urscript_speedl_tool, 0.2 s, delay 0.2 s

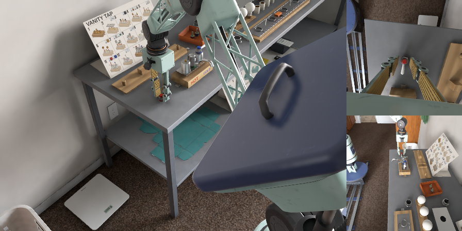R -104 1008 1209, 0 100 0, -72 0 69, 44. Base. Camera 1842, -3 69 72, 100 5 0

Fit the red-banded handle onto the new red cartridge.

speedl(in_tool([0.002, -0.001, 0.005, 0.00, 0.00, 0.00]), a=5)
rq_move(191)
set_base([0.000, 0.000, 0.00])
